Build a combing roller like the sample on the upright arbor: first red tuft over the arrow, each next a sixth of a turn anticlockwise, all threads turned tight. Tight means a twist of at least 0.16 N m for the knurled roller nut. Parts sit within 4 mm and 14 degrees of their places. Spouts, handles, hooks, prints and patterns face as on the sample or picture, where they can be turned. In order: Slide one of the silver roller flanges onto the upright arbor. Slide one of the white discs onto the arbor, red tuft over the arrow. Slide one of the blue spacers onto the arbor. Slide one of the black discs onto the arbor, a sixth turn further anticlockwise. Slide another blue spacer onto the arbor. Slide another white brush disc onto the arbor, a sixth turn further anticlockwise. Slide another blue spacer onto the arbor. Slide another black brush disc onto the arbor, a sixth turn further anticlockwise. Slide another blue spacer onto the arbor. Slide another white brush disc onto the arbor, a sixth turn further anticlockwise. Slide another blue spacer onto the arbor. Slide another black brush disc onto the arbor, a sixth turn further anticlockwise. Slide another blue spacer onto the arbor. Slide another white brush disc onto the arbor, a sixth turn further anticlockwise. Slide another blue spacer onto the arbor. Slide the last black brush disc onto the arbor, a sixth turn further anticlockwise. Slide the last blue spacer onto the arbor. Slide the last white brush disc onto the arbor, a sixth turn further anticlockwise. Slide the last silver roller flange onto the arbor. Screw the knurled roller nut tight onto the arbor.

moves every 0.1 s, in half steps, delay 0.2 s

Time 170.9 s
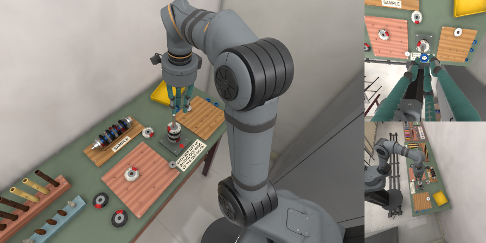C553 R498621359501600500485500599030e526541308

hold
hold
hold
R500510500
R502522499
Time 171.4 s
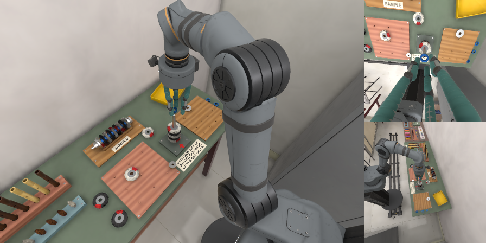C553 R497622359500600500486500599030e525542308

R500532500503500501500
R500540500
R500548500
R500558500
R500568500
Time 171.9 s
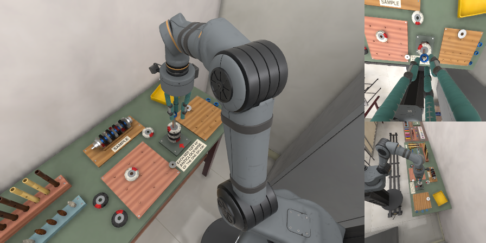C553 R497631359499600500486499599030e524543308

R500570500500500500500
R500554500
R500534500500500500513
R502516499
R502506499
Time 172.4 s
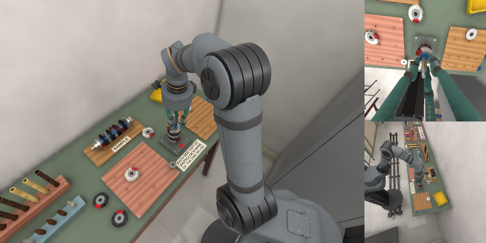C553 R497647359500600500486500599030e521546312

hold
hold
hold
hold
R500482500500500500525
R500462500
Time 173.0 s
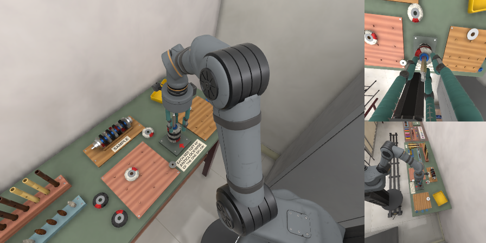C553 R497647359500600500486500599043e521546312

R500438500
R497426499
R485442486
R468470470
R445502450500498500500
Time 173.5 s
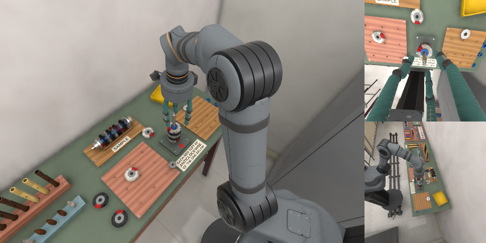C553 R496633358499600500486499599068e523543307

R428522437500496500500
R421532428499494498500
R419534429
R421538428500496500500
R421538428501496502500
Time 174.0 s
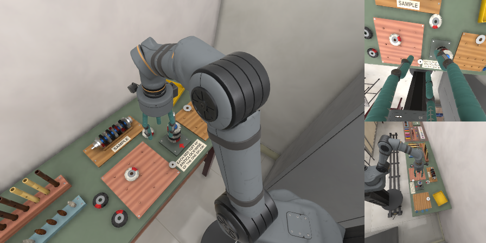C553 R478638341500600500482500598068e514544299

R421538428499494503500
R421540430
R422542432500496500500
R421542430500496500500
R423542430501494502500
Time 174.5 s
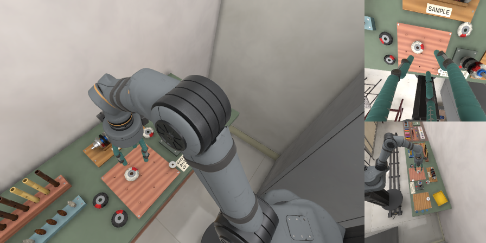C553 R457649322501600500479500598068e501550292

R424544432
R425546434501496502500
R427548435501496502500
R436548443499496503500
R448544454499496503500
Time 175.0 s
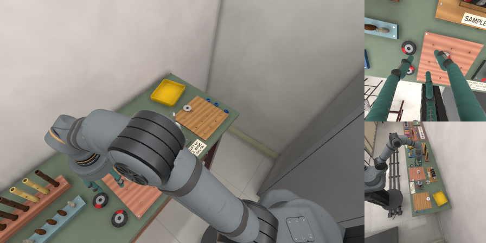C553 R439660305501600500475500597068e488558285

R467536475
R484526488501498502500
R495514497
hold
hold
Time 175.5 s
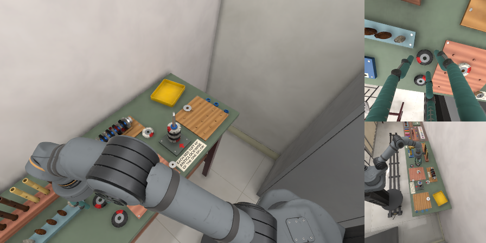C553 R429670296501600500472500596068e478568281

hold
hold
R500508500
R500516500
R500522500
R498522501
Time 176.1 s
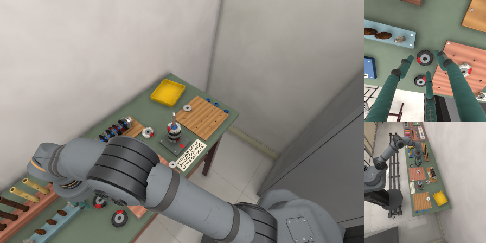C553 R429670296500600500472500596068e478568281

R500520500
R500516500500500500482
R500508500
R499504498
hold
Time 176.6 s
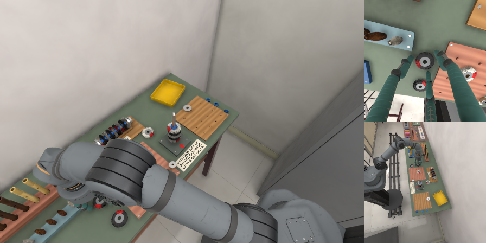C553 R429676296500600500472500596068e477571281

hold
R501500502500500500493
hold
hold
hold
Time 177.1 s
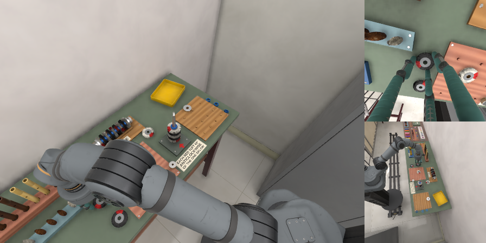C553 R429676296500600500472500596053e477571281

R500482500
R503462503
R523440520
R544428541
R558424557
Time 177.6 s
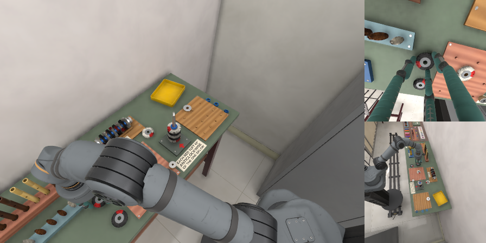C553 R429671297500600500472500596052e480566281

R566430563499502498500
R569436564
R569438564
R569438566e551468522
R572440568499502498500
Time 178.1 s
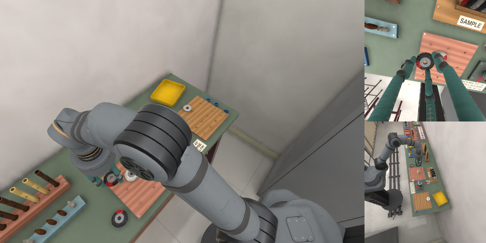C553 R445652312499600500473499596052e495552288

R572442568
R572444570
R572446570
R572446570
R572448570499502498500
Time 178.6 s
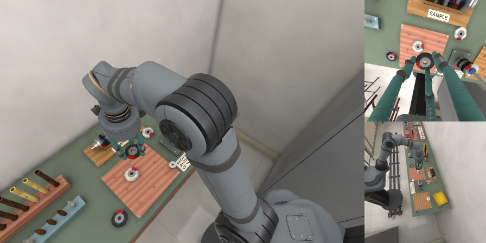C553 R464636331500600500474500596052e509545295

R572450570
R573452571
R575458571
R569472564
R557488555
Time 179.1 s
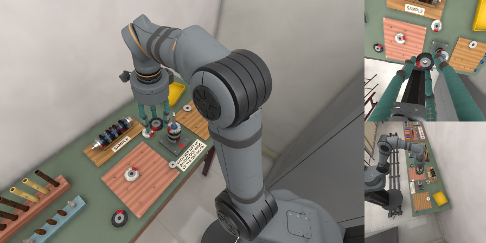C553 R482623348500600500475500597052e518542302

R536506535
R516518516
R503516503
hold
R500500500500502500500
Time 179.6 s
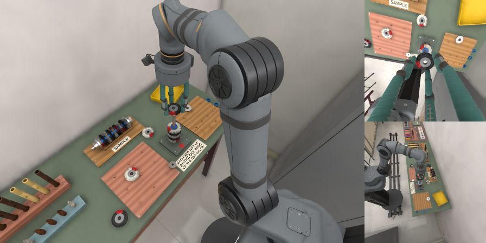C553 R494622360500600499475501597052e524542310

hold
hold
hold
R500510500
R500518500
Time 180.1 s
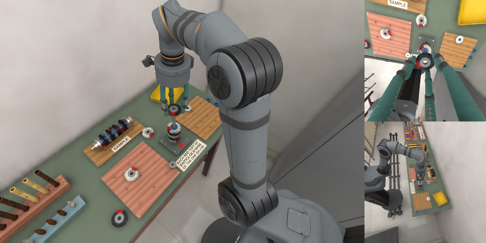C553 R494622360500600500475500597052e524542310

R500524500
R500526500
R500528500
R500530500
R500540500
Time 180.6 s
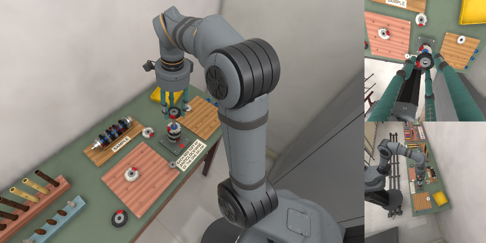C553 R494627360500600499475501597052e523543310

R500550500
R500556500
R500556500
R500542500
R500526500503500501513
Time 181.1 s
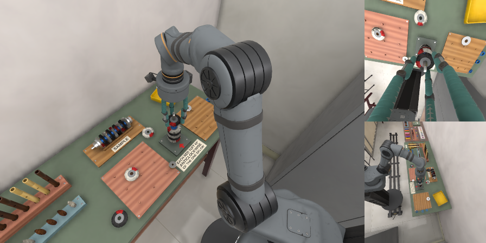C553 R494640360500600499475501597052e520546312

R500512500
R502504499500500500500
hold
hold
hold
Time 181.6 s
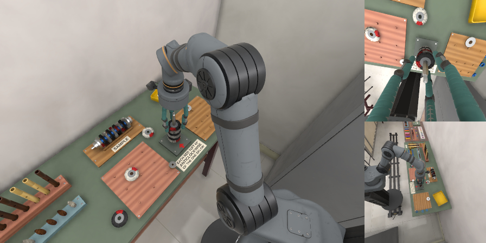C553 R494645360500600500475500597066e520546313

hold
hold
R498482501
R500460500
R500430500
R501410502500498500476
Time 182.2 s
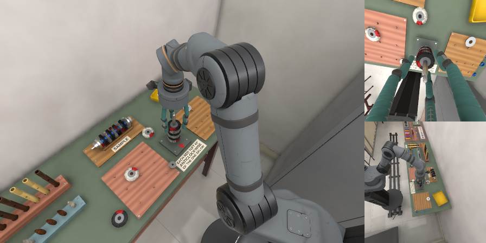C553 R494643360500600500475500597066e521545312

R508408512500488500500
R519422526500478500500
R535456552497472499500
R553492574497468499500
R561524588498466501500
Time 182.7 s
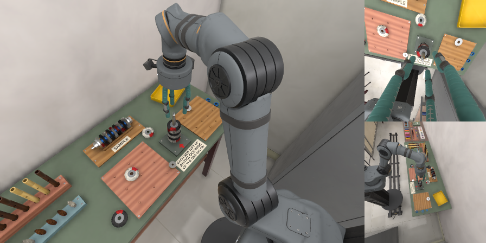C553 R497621364500600501465499594048e526543314

R561538588500464500500
R558544584500464500500
R556548583500464500500
R557554583503466501500
R557556581503466501500
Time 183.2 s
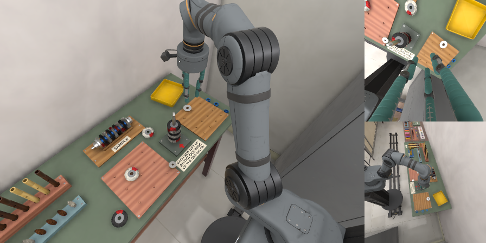C553 R512629386501600499437501577042e532550334

R554558579503466501500
R552560578503464501500
R552564578502464499500
R553566576502466499500
R550570572503466501500
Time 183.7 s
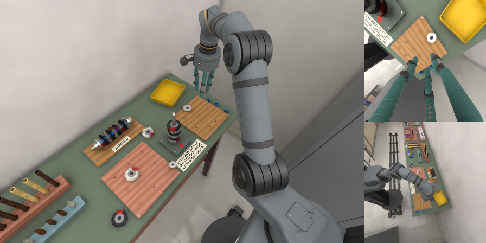C553 R527645408500600499415501553042e541562354

R546574567503466501500
R536572556503468501500
R525568540503474501500
R512550524503482501500
R503532510502488499500
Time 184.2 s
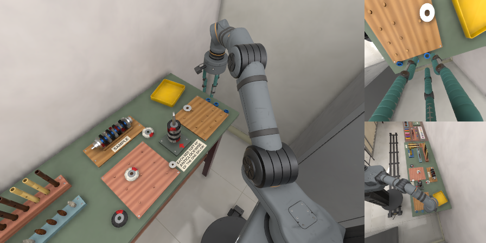C553 R539664425500600499403500524042e549581369

R499516503
hold
hold
hold
hold
